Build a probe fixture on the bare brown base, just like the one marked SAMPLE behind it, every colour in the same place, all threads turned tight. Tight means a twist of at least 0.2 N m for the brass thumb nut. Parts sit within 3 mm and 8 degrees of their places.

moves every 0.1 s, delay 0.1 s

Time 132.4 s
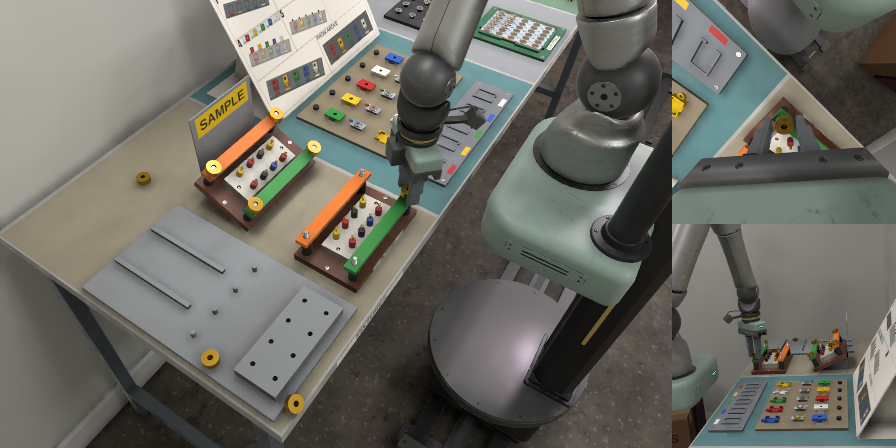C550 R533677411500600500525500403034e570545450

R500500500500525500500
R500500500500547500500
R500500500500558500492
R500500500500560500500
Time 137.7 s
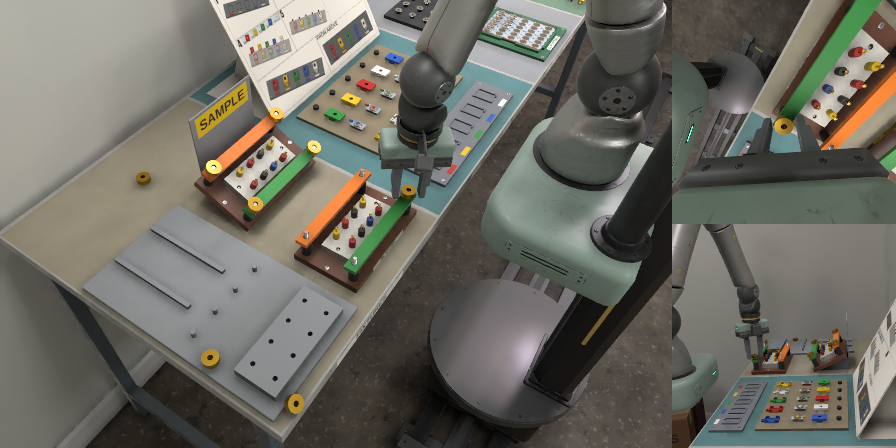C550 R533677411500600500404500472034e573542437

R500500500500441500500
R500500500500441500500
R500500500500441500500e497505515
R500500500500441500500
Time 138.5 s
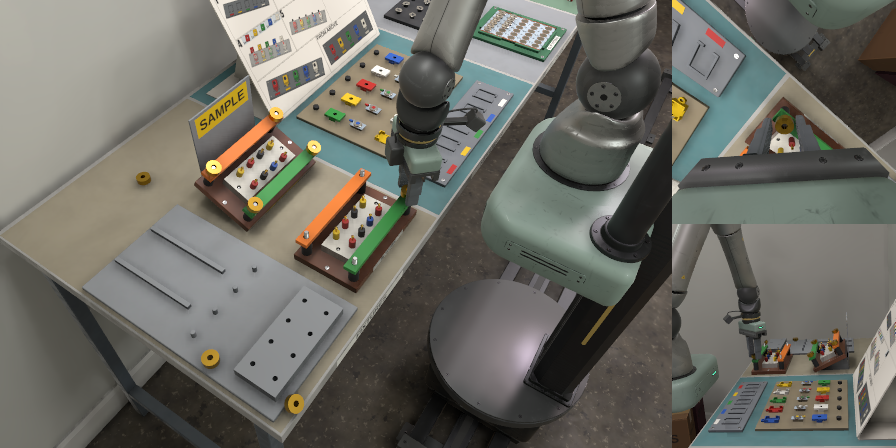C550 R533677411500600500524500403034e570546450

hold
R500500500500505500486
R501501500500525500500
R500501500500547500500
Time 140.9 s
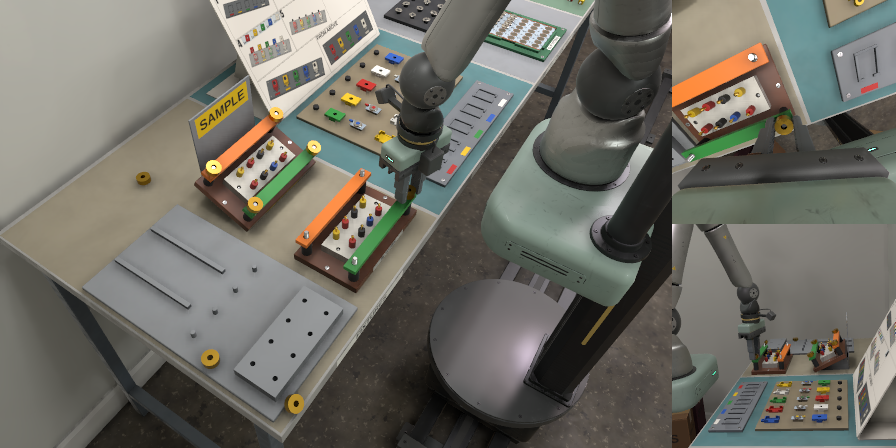C550 R533678411500600500590500543025e577540419

R500500500500559500500
R500500500500559500500
R500500500500559500500
R500500500500555500500
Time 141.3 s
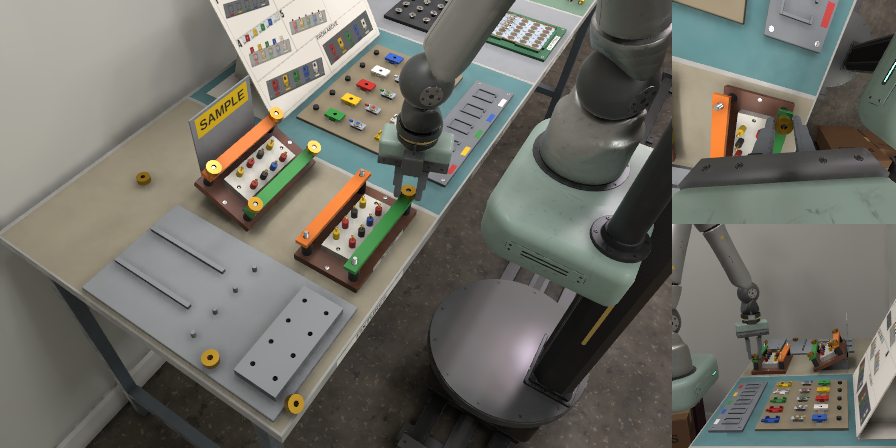C550 R533678411500600500590500456025e578541414

R500500500500534500500
R500500500500512500500
hold
hold
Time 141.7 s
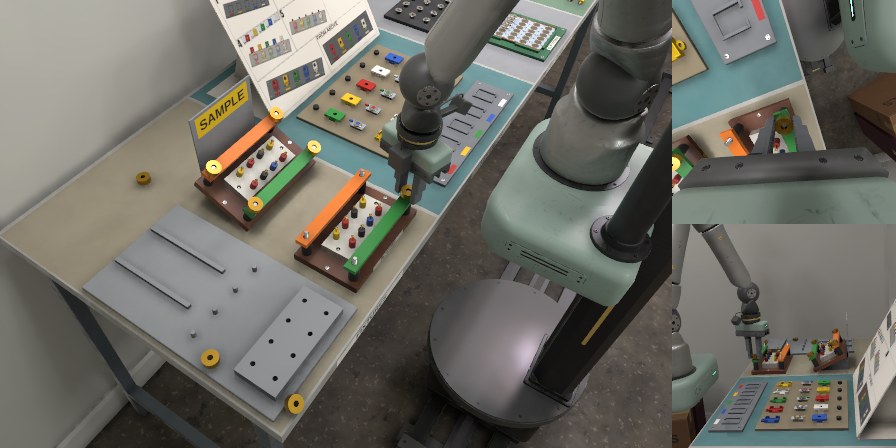C550 R533678411500600500564500423025e579541412

R500500500500475500510
R500500500500450500509
R500500500500441500500
R500500500500441500500
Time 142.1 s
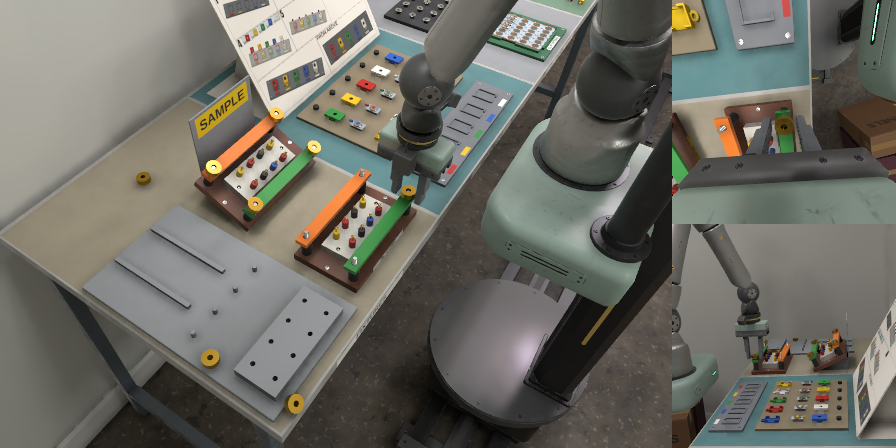C550 R533678411500600500592500462034e578540416

R500500500500441500500
R500500500500441500500
R500500500500441500500
R500500500500441500500
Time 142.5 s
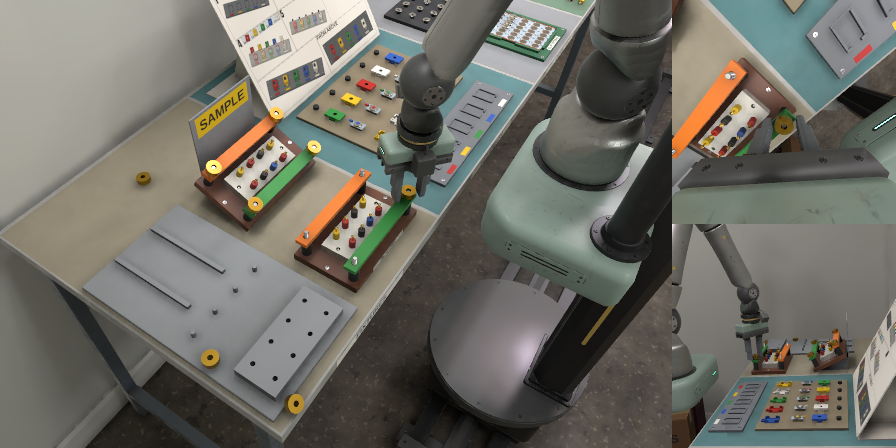C550 R533678411500600500587500548034e577540420

R500500500500441500500
R500500500500441500500
R500500500500441500500
R500500500501441500500
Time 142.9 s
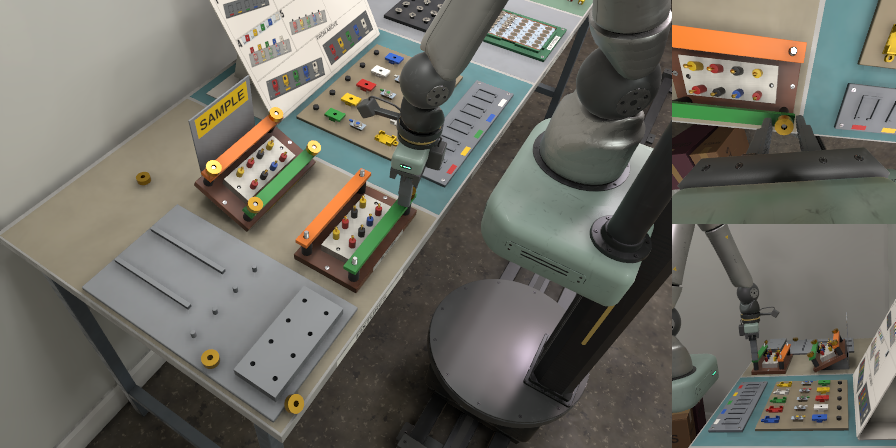C550 R533678411500600500516500599034e576540425

R500500500501441500500
R500500500500441499500
R500500501500442499500
R500500500500441500500
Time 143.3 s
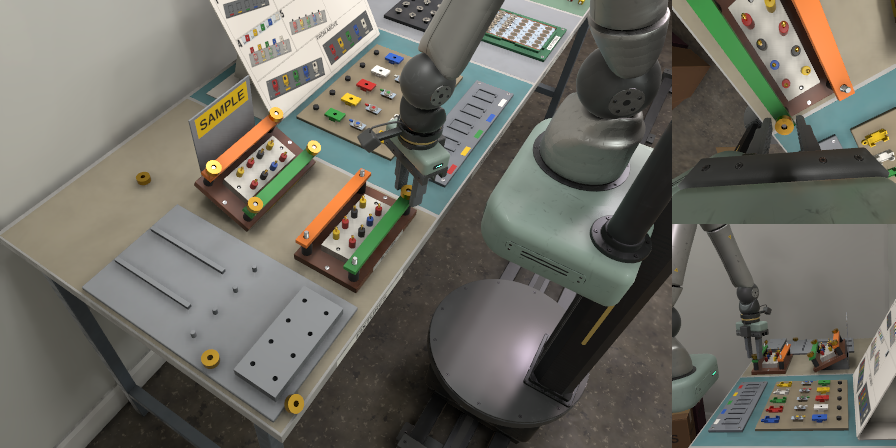C550 R533678411500600500442500581034e575541428

R501500500500441500500
R500500500500441500500
R500500500500441500500
R500500500500441500500
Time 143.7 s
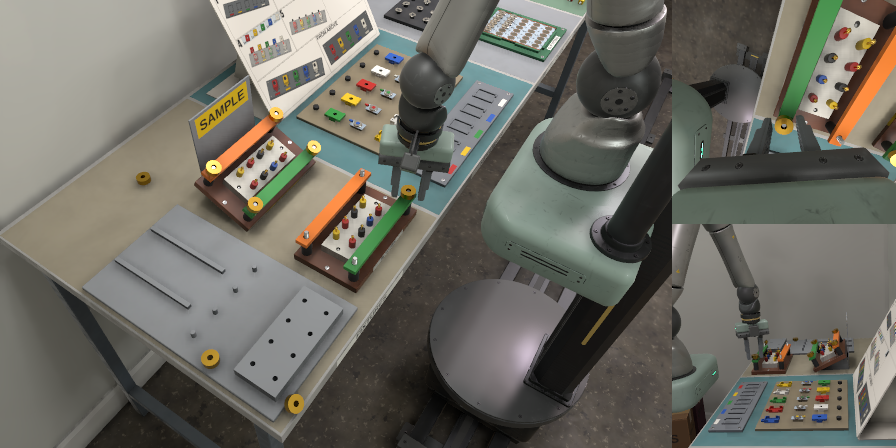C550 R533678411500600500400500505034e574541434

R500500500500441500500
R500500500500441500500
R500500500500442500500
R500500500500441500500
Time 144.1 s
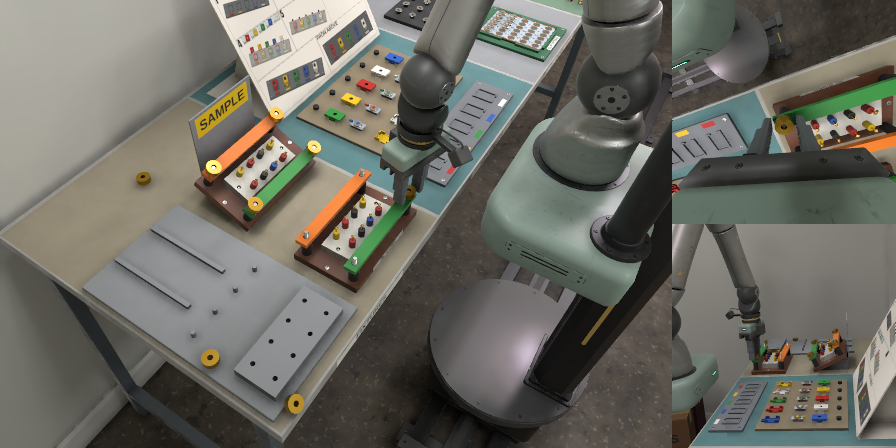C550 R533678411500600500433500425034e572543441

R500500500500441500500e494506518
R500500500500445500500
R500500500500466500500
hold
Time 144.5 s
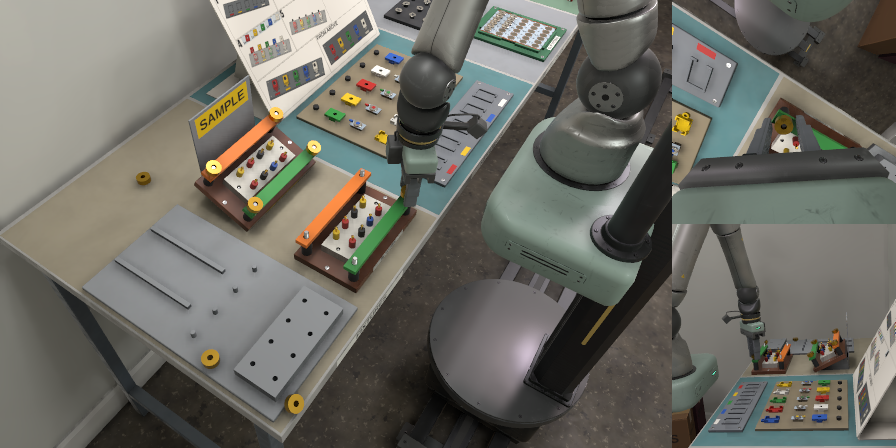C550 R533677411500600500515500401034e570545449

R500500500500499500500
hold
R500500500500504500485
R500500500500525500500
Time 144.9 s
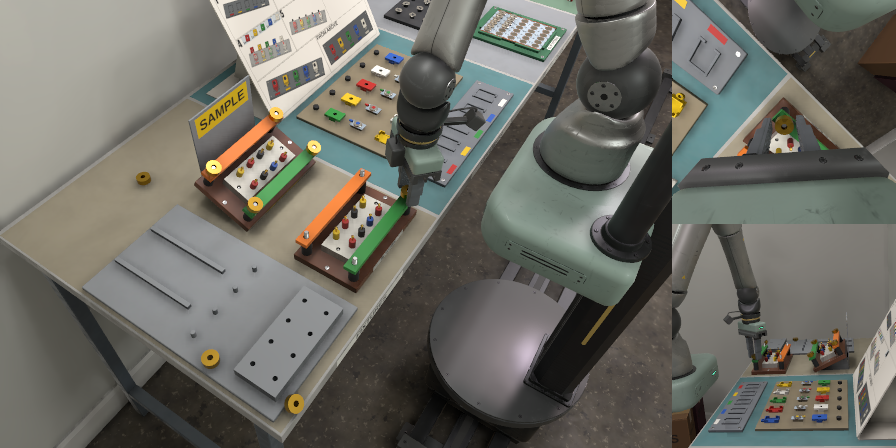C550 R533678412500600500524500403034e570546450

R500500500500548500500
R500500500500558500500
R500500500500559500492
R500500500500559500500
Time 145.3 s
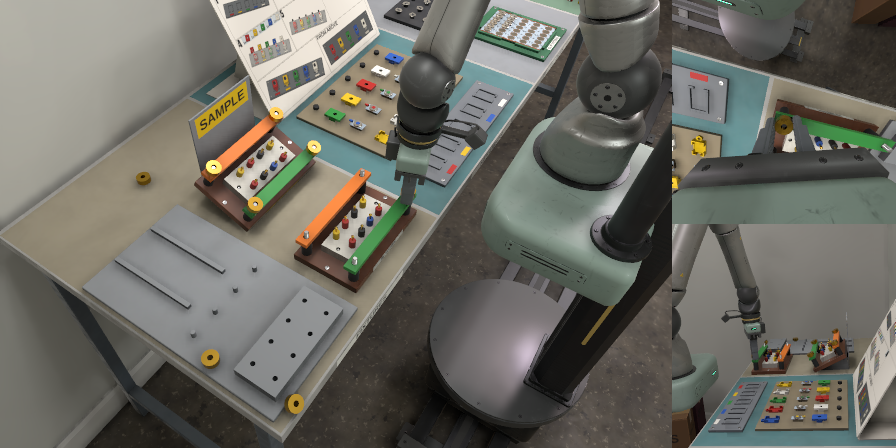C550 R533678411500600500466500406025e571544444

R500500500500559500500
R500500500500559500500
R500500500500559500500
R500500500500559500500
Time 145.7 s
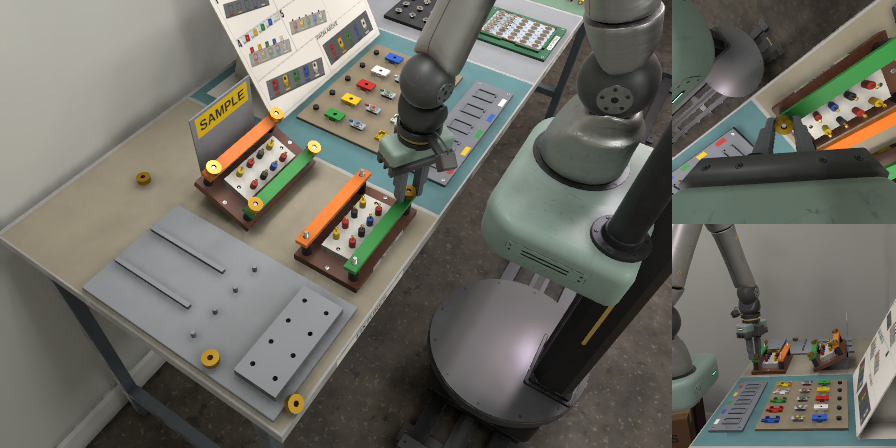C550 R533678411500600500402500479025e574541435

R500500500500558500500
R500500500500558500500
R500500500500559500500
R500500500500559500500
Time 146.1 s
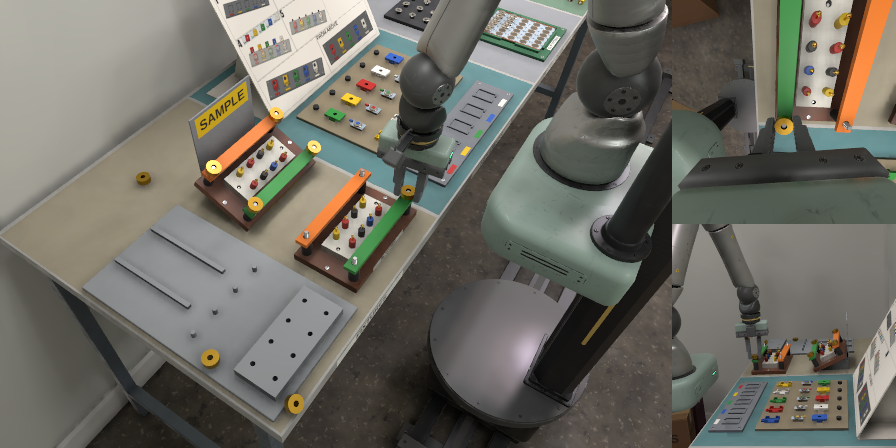C550 R533678411500600500416500553025e575541430

R500500500500559500500
R500500500500559500500
R500500500500559500500
R500500500500559500500
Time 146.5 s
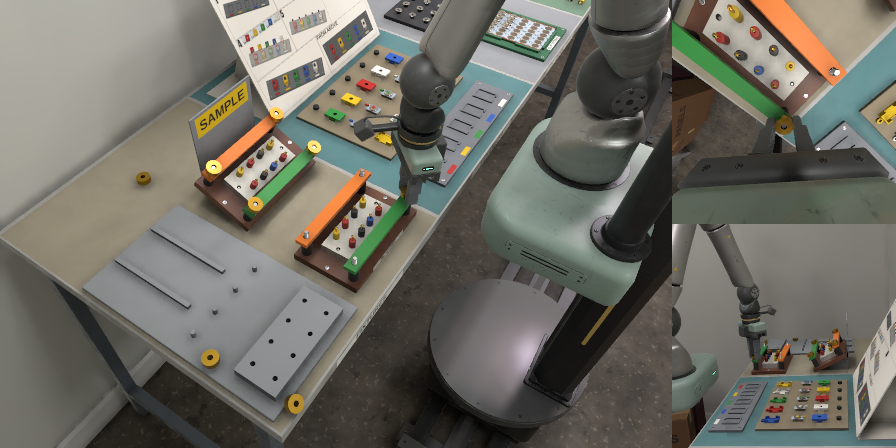C550 R533678411500600500489500599025e576540425

R500500500500559500500
R500500500500559500500
R500500500500559500500
R500500500500559500500
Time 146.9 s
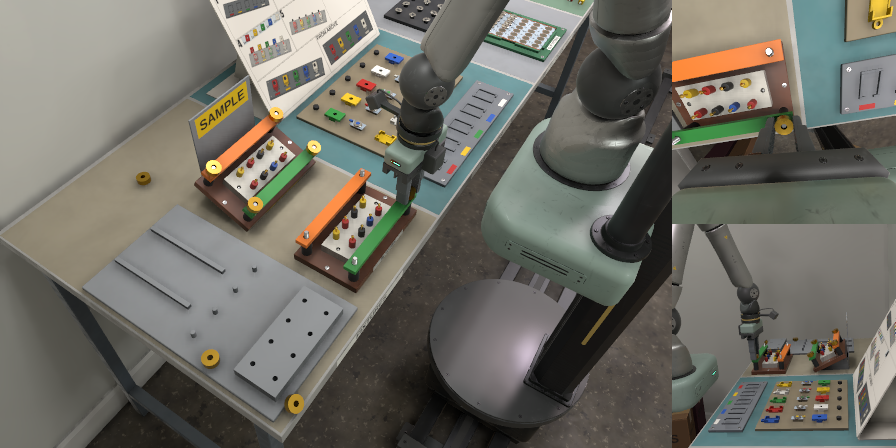C550 R533678411500600500579500562025e577540419

R500500500500559500500
R500500500500559500500
R500500500500559500500
R500500500500558500500
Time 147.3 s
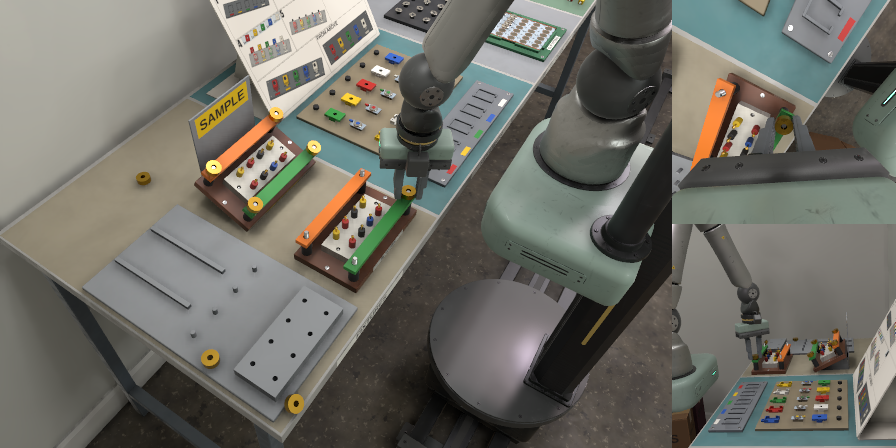C550 R533678411500600500597500477025e578540415

R500500500500554500500
R500500500500534500500
R500500500500512500500
hold
